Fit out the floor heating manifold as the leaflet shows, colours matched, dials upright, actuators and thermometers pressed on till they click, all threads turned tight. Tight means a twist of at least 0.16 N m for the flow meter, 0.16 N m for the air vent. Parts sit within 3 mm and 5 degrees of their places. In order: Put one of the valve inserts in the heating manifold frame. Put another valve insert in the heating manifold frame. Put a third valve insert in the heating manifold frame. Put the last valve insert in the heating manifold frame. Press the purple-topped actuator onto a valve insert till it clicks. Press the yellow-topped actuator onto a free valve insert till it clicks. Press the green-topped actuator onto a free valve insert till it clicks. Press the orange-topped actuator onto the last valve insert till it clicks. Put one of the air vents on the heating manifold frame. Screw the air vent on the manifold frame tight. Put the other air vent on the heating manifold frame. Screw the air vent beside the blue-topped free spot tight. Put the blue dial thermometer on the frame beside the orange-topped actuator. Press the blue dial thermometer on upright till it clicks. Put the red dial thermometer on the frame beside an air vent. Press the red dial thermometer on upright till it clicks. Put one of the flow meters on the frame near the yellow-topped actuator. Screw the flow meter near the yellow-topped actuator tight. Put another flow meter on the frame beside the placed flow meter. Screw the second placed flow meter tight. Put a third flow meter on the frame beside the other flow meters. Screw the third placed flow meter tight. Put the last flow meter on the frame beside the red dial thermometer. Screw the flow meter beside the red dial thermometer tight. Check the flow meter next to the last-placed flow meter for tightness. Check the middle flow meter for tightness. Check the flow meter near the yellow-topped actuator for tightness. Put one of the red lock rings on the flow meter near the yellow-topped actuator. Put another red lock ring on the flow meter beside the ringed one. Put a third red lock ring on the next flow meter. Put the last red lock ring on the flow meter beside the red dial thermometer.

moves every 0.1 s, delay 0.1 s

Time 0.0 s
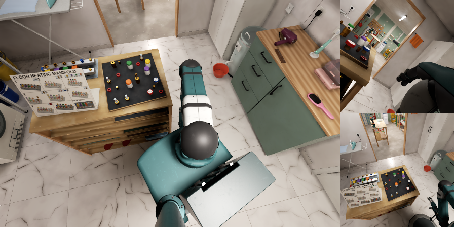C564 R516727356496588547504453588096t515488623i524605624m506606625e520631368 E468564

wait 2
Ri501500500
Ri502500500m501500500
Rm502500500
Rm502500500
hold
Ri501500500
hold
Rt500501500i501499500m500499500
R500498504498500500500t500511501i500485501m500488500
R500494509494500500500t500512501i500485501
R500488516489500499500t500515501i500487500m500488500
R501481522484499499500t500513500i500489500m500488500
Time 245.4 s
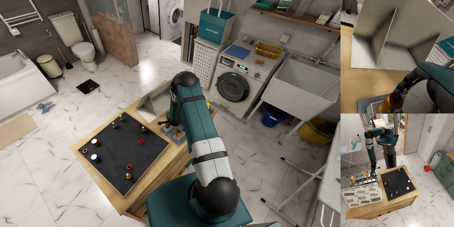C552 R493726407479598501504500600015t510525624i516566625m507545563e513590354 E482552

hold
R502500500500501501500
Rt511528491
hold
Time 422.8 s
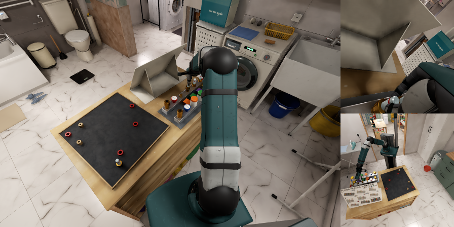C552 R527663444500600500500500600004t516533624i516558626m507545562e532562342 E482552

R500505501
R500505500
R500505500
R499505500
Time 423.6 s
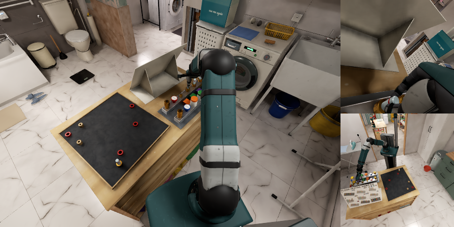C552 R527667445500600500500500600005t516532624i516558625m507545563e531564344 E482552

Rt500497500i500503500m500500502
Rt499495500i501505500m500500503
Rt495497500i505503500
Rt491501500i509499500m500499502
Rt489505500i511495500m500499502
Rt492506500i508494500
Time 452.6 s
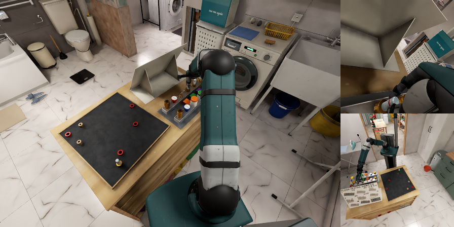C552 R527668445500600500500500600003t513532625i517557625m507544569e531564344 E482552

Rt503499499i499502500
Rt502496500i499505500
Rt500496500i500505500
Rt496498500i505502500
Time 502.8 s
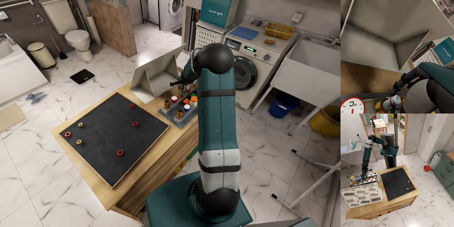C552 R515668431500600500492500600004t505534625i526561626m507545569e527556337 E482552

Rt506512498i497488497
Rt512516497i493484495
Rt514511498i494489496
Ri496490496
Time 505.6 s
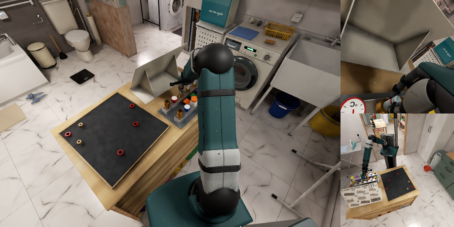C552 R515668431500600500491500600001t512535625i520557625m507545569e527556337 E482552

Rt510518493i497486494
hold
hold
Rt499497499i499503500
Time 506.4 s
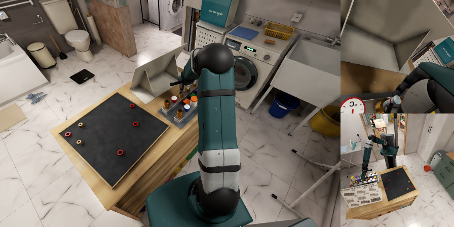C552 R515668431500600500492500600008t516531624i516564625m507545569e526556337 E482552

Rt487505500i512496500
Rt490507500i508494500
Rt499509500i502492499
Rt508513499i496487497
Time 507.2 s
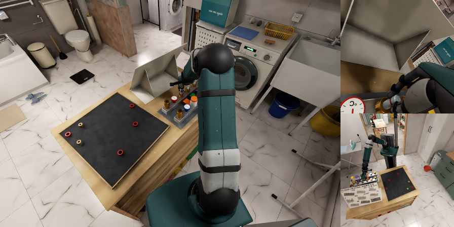C552 R515668431500600500492500600000t507537625i523556625m507545569e527556337 E482552

Rt513513496i496489495
Rt513515495
Rt512516494i496487494
Rt512517493
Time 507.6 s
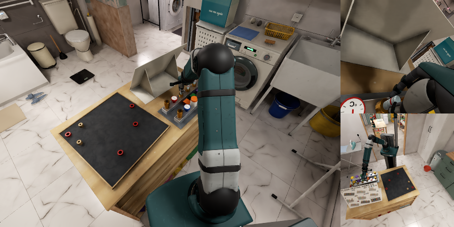C552 R515668431500600500492500600001t510535625i519558625m507545569e527556337 E482552

Rt511518493i499485494
hold
Rt502500499i499501500
Rt501496500i500504500
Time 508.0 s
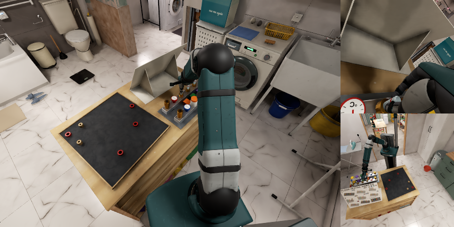C552 R515668431500600500492500600003t517534625i515560625m507545569e527557337 E482552

Rt500495500i500505500
R501501500t497497500i502503500
Rt492500500i507501500
Rt488504500i511497500
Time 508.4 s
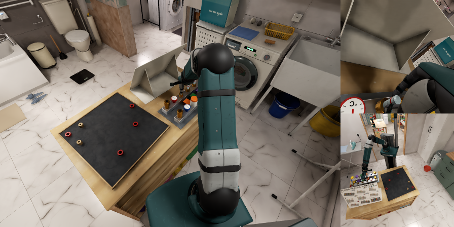C552 R515668431500600500492500600008t514531625i518564625m507545569e527557337 E482552

Rt488506500i510495500
Rt495508499i505493499
Rt504511498i498489497
Rt511515497i494484495
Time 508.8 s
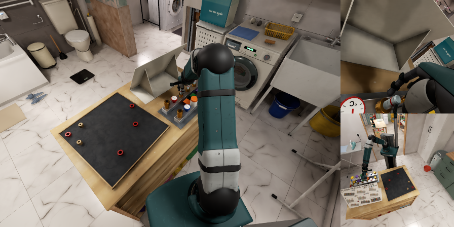C552 R515668431500600500492500600000t505538624i526555624m507545569e527557337 E482552

Rt514511498i494488496
Rt514510498
Rt513511497
Rt513513496
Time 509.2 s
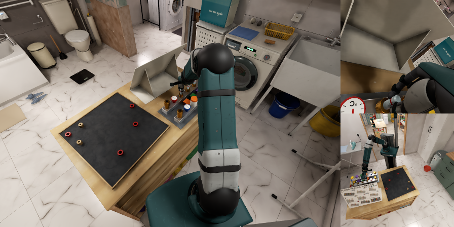C552 R515668431500600500492500600000t508536625i523556625m507545569e527557337 E482552

Rt513515495i497489495
Rt512516494i496488494
Ri496487494
Rt512517493
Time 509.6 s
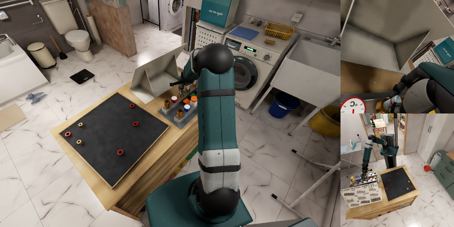C552 R515668431500600500491500600001t511535625i518558625m507545569e527557337 E482552

Rt510518493
Rt503501499i499502500
Rt500497499i499504500
Rt499495500i499506500
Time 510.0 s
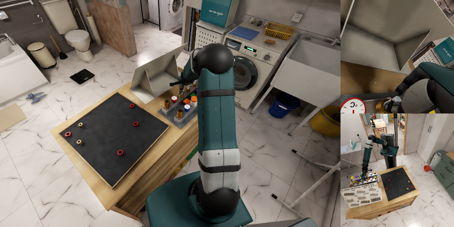C552 R515668431500600500492500600005t517534624i516561625m507545569e527557337 E482552

Rt497496500i500504500
Rt493498500i505502500
Rt489502500i510498500
Rt488505500i512495500
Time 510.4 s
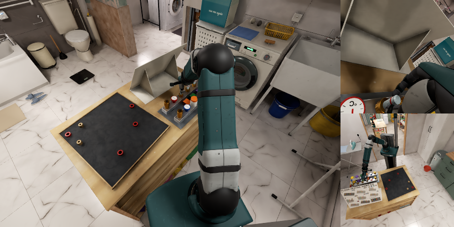C552 R515668431500600500492500600008t511531624i520564625m507545569e527557337 E482552

Rt492507500i507493500
Rt500510499i500491498
Rt509514498i495486496
Rt513516497i494484495
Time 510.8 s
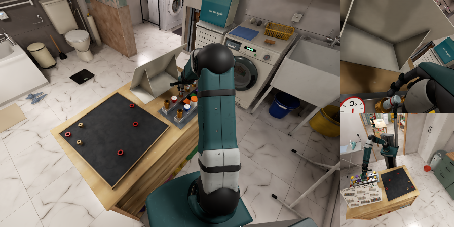C552 R515668431500600500492500600000t505538624i525555624m507545569e527557337 E482552

Rt514510498i496490497
Rt514511498i496490496
Rt514512497i496490495
Rt513513496i495489495
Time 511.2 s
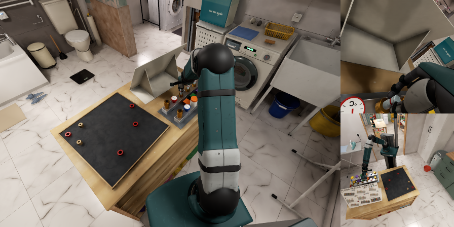C552 R515668431500600500492500600000t507537625i523556625m507545569e526557337 E482552

Rt513515494i496488494
hold
Rt512517493i498486494
Rt511518493i498485494
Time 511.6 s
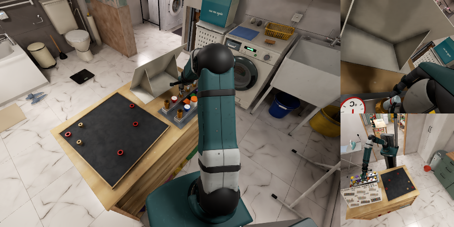C552 R515668431500600500492500600001t511535624i519558625m507545569e526557337 E482552

hold
Rt505499500i498502500
Rt503496500i499505500
Ri499505500
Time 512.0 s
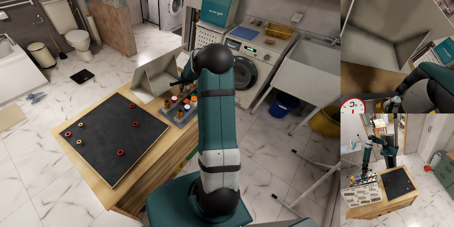C552 R515668431500600500492500600006t516532625i515562625m507545569e527557337 E482552

Rt497497500i503503500
Rt491501500i508500500
Rt487504500i511496500
Rt489506500i510495500
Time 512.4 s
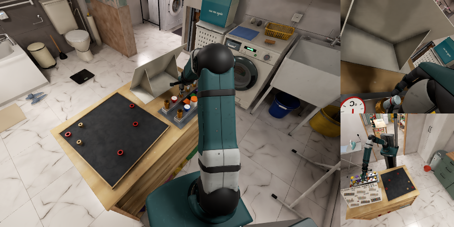C552 R515668431500600500492500600007t508532625i523563625m507545569e527557337 E482552

Rt497508499i504492499
Rt506513498i497488497
Rt512516497i493484495
Rt515511498i495489496
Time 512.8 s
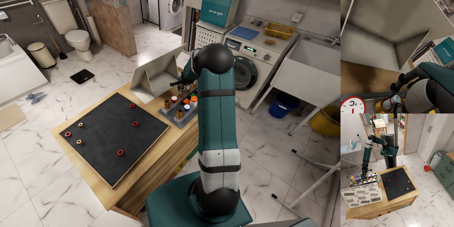C552 R515668431500600500492500600000t505539624i525554625m507545569e527557337 E482552

hold
Rt514511497i497490496
Rt513513496i496490495
Rt513514495i495489494
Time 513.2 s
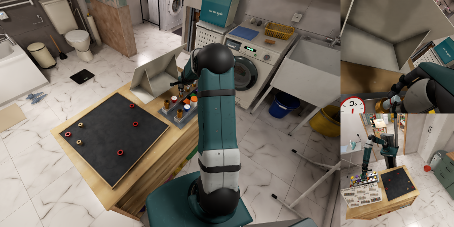C552 R515668431500600500492500600000t507537625i523556625m507545569e527557337 E482552

Rt513515494i496488494
Rt513517493
hold
Ri500485494
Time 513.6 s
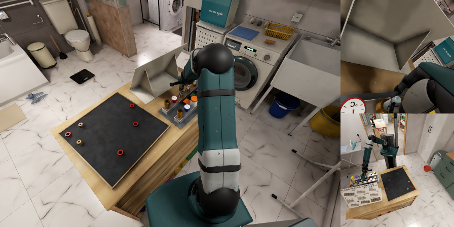C552 R515668431500600500492500600002t514535625i518559625m507545569e527557337 E482552

Rt503500499i497502500
Rt502497500i498504500
Rt500495500i499505500
Rt497497500i501504500
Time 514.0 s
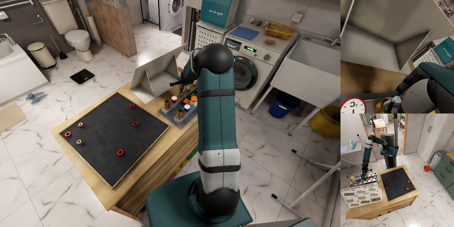C552 R515668431500600500492500600006t517532624i516562625m507545569e527557337 E482552

Rt493499500i506501500
Rt488503500i510498500
Rt488506500i511495500
Rt493507500i506493500
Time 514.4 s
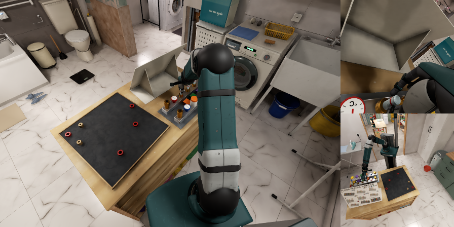C552 R515668431500600500492500600005t506533625i525562625m507545569e527557337 E482552

Rt503511499i500490498
Rt510515498i494485496
Rt513516496i494485494
Rt514510498i495490497
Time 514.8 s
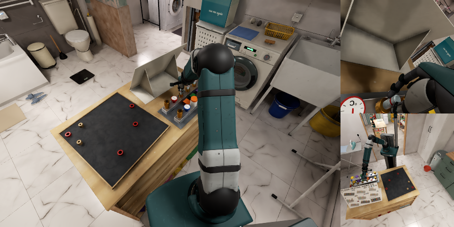C552 R515668431500600500492500600000t505539625i525555625m507545569e527557337 E482552

Rt514510497i496490496
Rt514511496i496490495
Rt513513495
Rt513515494i497488494
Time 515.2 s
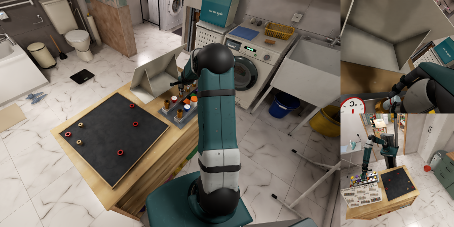C552 R515668431500600500492500600000t509536625i522557625m507545569e527557337 E482552

Rt512517494i497487494
R500500500i497486494
Rt510518493
hold
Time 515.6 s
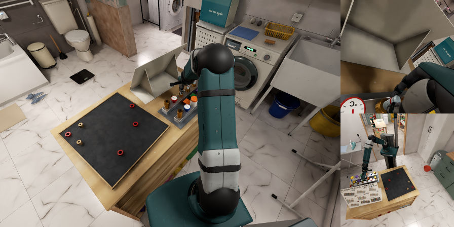C552 R515668431500600500492500600002t515535625i516559625m507545569e527557337 E482552

Rt503499499i499503500
Rt501496499i499505500
Rt499496500
Rt495497500i504503500
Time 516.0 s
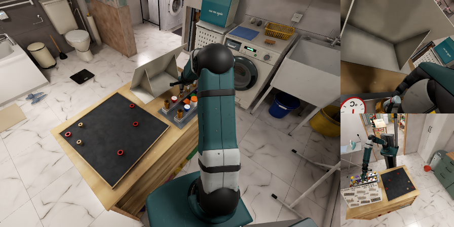C552 R515668431500600500492500600007t516532624i515563625m507545569e527557337 E482552

Rt490501500i509499500
Rt488505500i512496500
Rt491507500i509494500
Rt499509500i502492499
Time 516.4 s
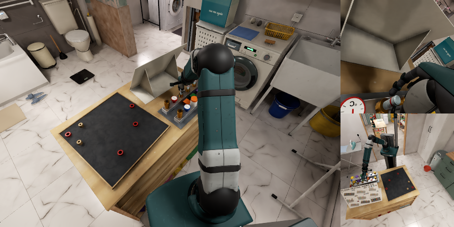C552 R515668431500600500492500600003t504534624i527560625m507545569e527557337 E482552

Rt507513498i495487497
Rt512516497i493484495
Rt514511498i495490497
hold
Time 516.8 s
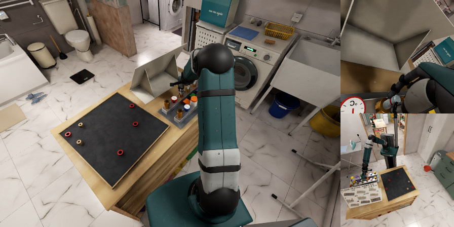C552 R515668431500600500492500600000t506538625i524555625m507545569e527557337 E482552

Rt514512497i497490496
R500501500t513513496i496489495
Rt513515494i496488494
Rt513516494
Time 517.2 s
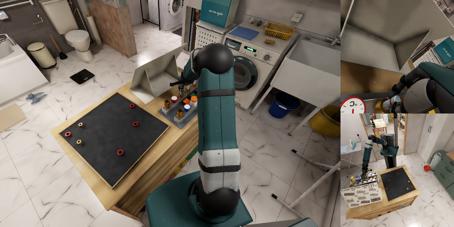C552 R515668431500600500491500600000t508536625i520557625m507545569e527557337 E482552

Rt512517493i498486494
hold
Rt509519493
Rt503500500i499502500
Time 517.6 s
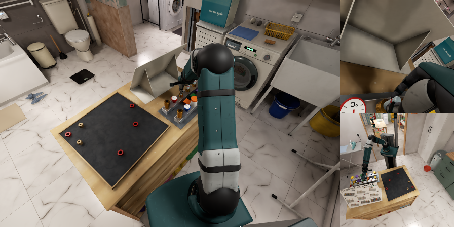C552 R515668431500600500491500600001t516535625i516559625m507545569e527557337 E482552

Rt501496500i499505500
Rt499495500i499506500
Rt496496500i502503500
Rt491499500i507500500
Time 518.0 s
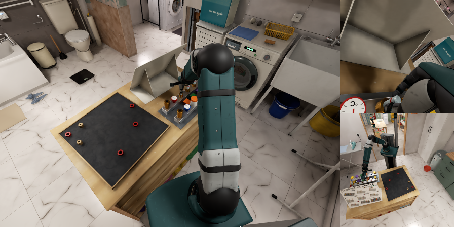C552 R515668431500600500492500600009t515531625i517564625m507545569e526557337 E482552

Rt488504500i511496500
Rt488506500i510495500
Rt496508499i505493499
Rt505512498i498489497
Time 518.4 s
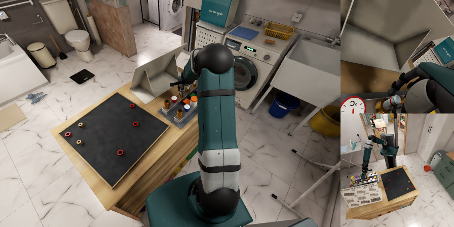C552 R515668431500600500492500600000t504537625i527558625m507545569e527557337 E482552

Rt512515497i494485495
Rt514511498
Rt514510498i496490497
Rt514511497i496490496
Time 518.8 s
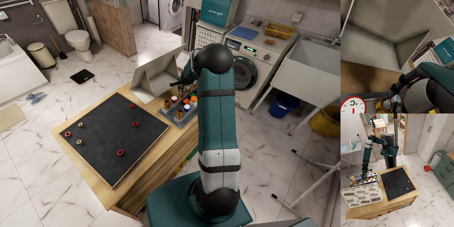C552 R515668431500600500492500600000t507537625i524555625m507545569e526557337 E482552

Rt513513496
Rt513514495i496488494
Rt512516494i496488494
Ri496487494
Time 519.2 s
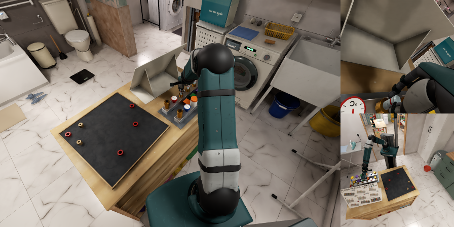C552 R515668431500600500492500600000t509536625i521557625m507545569e526557337 E482552

Rt511517493
R501500500t510518493
Rt505501499i499501500
Rt503498500i499504500
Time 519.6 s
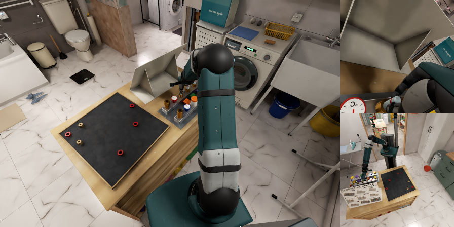C552 R515668431500600500492500600003t515534625i516559625m507545569e527557337 E482552

Rt502496500i499505500
Rt499497500i500504500
Rt494498500i504502500
Rt489502500i509498500
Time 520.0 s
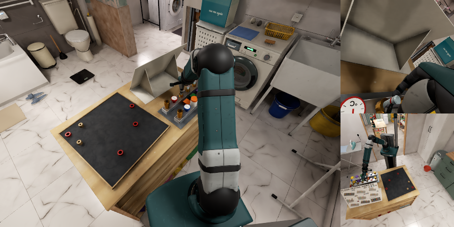C552 R515668431500600500492500600009t514531625i517564625m507545569e527557337 E482552

Rt488505500i511495500
Rt492507500i508493500
Rt501510499i501491498
Rt509514498i495486496
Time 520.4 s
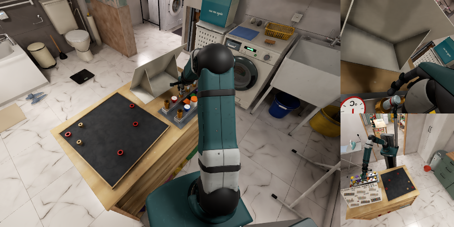C552 R515668431500600500492500600000t504537625i527557625m507545569e527557337 E482552

Rt513516496i494484494
Rt514510498i496490497
Rt514511497i496491496
Ri495490496
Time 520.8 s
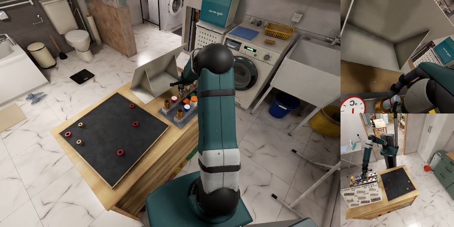C552 R515668431500600500492500600000t507538625i524555625m507545569e527557337 E482552

Rt513513496i496489495
Rt513515494i497488494
Rt512517494i497487494
Rt512517493i497486494
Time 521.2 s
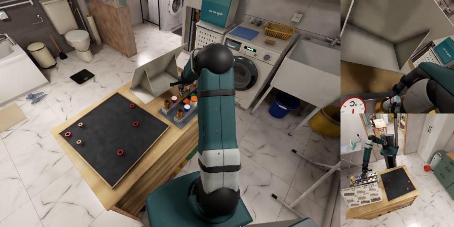C552 R515668431500600500492500600001t510536625i520557625m507545569e526557337 E482552

Rt511518493
hold
Rt503499499i499502500
Rt502496500i499505500
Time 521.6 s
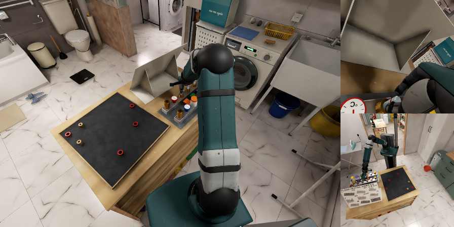C552 R515668431500600500492500600002t516535625i516559625m507545569e526557337 E482552

Rt500496500i499505500
Rt496497500i503503500
Rt491500500i508500500
R500501500t487504500i511496500
